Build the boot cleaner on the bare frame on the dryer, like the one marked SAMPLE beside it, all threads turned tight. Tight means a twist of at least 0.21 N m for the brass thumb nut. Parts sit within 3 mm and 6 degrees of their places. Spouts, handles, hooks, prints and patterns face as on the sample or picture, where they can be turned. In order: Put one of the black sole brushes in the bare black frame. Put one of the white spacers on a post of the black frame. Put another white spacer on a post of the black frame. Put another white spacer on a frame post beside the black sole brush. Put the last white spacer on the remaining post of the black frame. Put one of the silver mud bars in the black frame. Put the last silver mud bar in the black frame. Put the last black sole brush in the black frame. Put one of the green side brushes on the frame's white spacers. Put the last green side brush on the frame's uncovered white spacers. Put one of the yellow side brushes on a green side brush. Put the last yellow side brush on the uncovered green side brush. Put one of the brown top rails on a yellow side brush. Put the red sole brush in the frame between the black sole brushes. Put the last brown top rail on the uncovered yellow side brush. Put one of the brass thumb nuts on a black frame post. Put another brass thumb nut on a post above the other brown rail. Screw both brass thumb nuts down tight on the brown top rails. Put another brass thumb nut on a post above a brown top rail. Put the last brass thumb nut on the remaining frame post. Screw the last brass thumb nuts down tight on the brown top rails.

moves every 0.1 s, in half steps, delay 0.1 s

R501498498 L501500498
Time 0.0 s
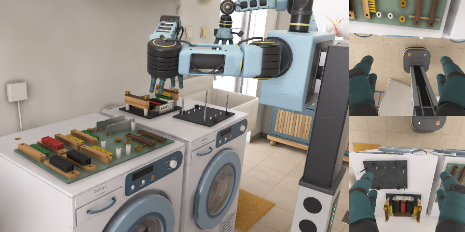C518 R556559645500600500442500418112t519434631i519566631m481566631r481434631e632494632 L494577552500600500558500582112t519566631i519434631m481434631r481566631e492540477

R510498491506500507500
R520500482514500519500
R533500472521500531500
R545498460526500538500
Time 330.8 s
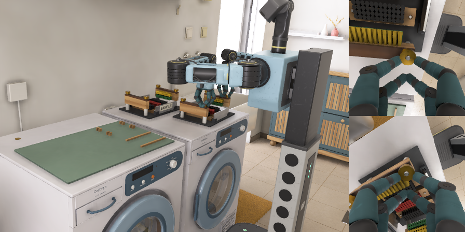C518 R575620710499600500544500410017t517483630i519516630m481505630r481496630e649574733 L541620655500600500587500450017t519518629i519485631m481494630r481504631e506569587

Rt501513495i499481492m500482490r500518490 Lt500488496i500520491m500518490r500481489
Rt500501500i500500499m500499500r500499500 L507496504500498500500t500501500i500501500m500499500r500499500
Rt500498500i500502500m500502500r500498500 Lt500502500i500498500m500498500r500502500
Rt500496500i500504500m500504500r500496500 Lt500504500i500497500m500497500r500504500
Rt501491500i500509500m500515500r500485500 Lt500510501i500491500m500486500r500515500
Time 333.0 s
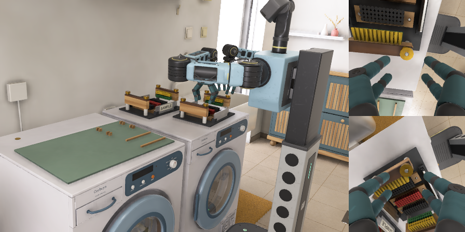C518 R577610710499600500544500410059t518462631i519537631m481538631r481462631e649570733 L542610654500600500587500451059t518538631i519463631m481463631r481537631e506564587

R574418475 L542416436
R587432469 L551432423
R580456473 L546456427
R560476478 L533476443
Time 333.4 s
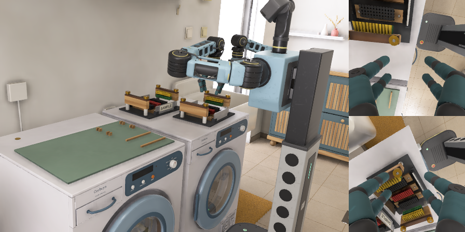C518 R589598706499600500544501410060t518462631i519538631m481538631r481462631e658566732 L549598644500600501587501451060t518538631i519462631m481463631r481538631e505559583

R536490488 L519490465
R517498493
hold
hold
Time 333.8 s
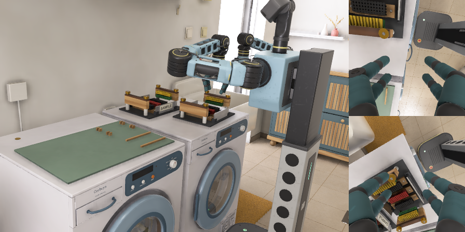C518 R593597705499600500544500410060t518462631i519538631m481538631r481462631e661565732 L551597640500600500587500451060t518538631i519462631m481463631r481538631e505559581

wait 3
L501500498
R501498498 L504500499
hold
hold
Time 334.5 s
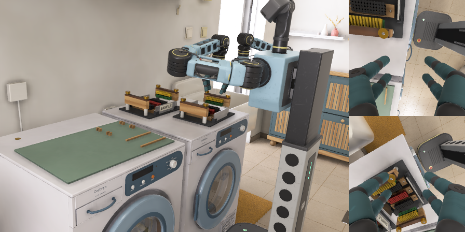C518 R593597705500600500544500410060t518462631i519538631m481538631r481462631e661565731 L551597640500600500587500451060t518538631i519462631m481463631r481538631e505559582

hold
R501500498
hold
hold
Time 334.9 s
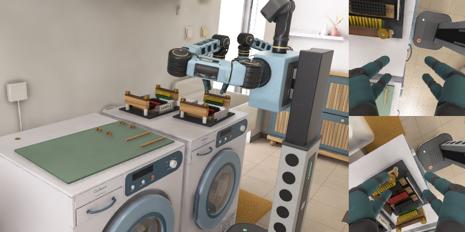C518 R594597705500600500544500410060t518462631i519538631m481538631r481462631e661565731 L552597640500600500587500451060t518538631i519462631m481463631r481538631e505559582

hold
hold
hold
hold
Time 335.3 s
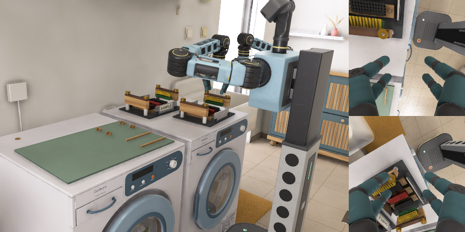C518 R594597705500600500544500410060t518462631i519538631m481538631r481462631e662565731 L552597640500600500587500451060t518538631i519462631m481463631r481538631e505559582

done
